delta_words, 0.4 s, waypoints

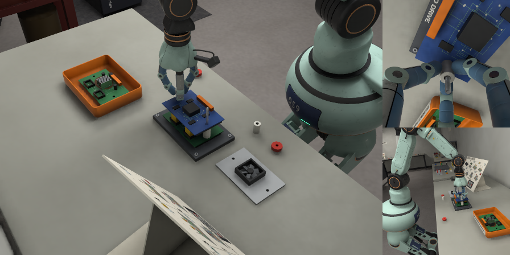R -34 645 783, 0 100 0, -81 0 -59, 14, tips 0 -14 146, 14 8 147, -12 7 146. Base. Camera 732, 0 70 71, 100 0 0

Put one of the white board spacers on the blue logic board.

R right 0 open 18t500491500i506504500m491505500
